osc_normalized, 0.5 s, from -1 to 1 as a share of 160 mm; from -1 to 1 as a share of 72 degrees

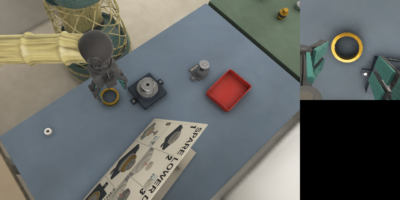R 754 -177 82, 3 1 -100, 1 100 1, 82. Camera 1093 -262 776, -30 24 -92, 55 84 4

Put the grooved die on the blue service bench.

[0.106, 0.238, 0.211, 0.080, -0.072, -0.680, -0.43]
